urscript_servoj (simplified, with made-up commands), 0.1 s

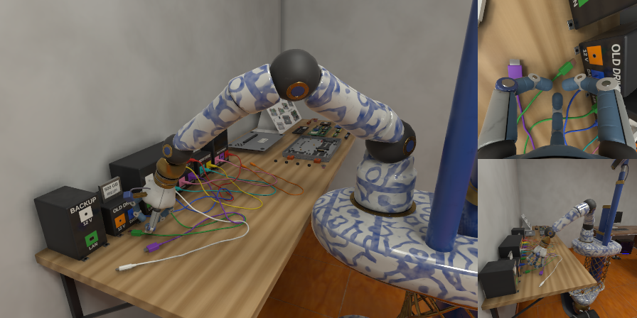R joints -57 53 -42 90 54 27 40, 621 286 42, 46 9 -88, 60 -77 23, 18, tips 0 -17 132, 14 8 133, -15 9 133. Torso joints 496. Base. Camera 42 841 494, 43 -83 -34, -89 -45 -4
servoj([-0.9937, 0.9321, -0.7312, 1.5717, 0.9408, 0.4639, 0.7065])
rq_move(223)
set_thumb([0.000, -0.017, 0.132])
set_index([0.014, 0.008, 0.133])
set_middle([-0.015, 0.009, 0.133])
set_torso([0.496])
set_base([0.000, 0.000, 0.0000])

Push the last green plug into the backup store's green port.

servoj([-0.9347, 0.9769, -0.6914, 1.5048, 0.9471, 0.4743, 0.6695])
rq_move(222)
set_middle([-0.016, 0.009, 0.133])
